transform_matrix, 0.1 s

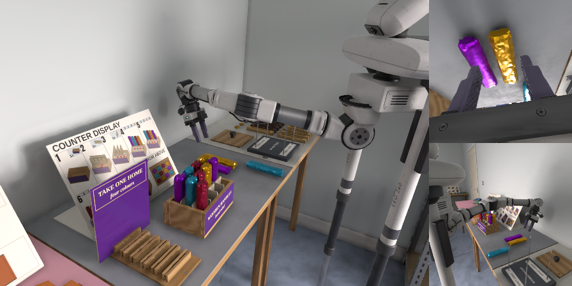R 727 -333 106, -31 24 -92, -59 -81 -1, 51. Base. Camera 819 915 633, -11 -91 -40, -99 10 3
matrix: 0.747 -0.589 -0.309 0.727 -0.539 -0.808 0.237 -0.333 -0.389 -0.011 -0.921 0.106; gripper: 0.051
base: 0.000 0.000 0.000

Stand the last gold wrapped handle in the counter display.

matrix: 0.740 -0.588 -0.328 0.727 -0.533 -0.809 0.248 -0.335 -0.411 -0.009 -0.912 0.092
